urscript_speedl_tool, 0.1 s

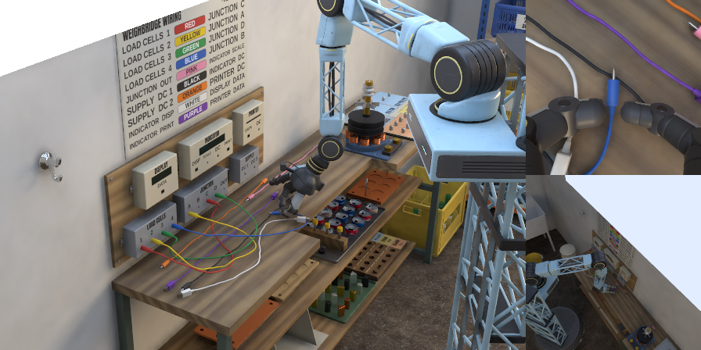R 70 1219 2167, -55 84 2, -8 -8 99, 12, tips 0 -19 158, 30 123 158, 0 17 160, -30 122 159. Base. Camera 2041, 0 45 89, 100 -1 0

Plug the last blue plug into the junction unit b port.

speedl(in_tool([-0.017, -0.001, 0.038, 0.00, 0.00, 0.02]), a=5)
rq_move(235)
set_thumb([0.000, 0.000, 0.000])
set_index([0.000, 0.000, 0.000])
set_middle([0.000, 0.000, 0.000])
set_ring([0.000, 0.000, 0.000])
set_base([0.000, 0.000, 0.00])
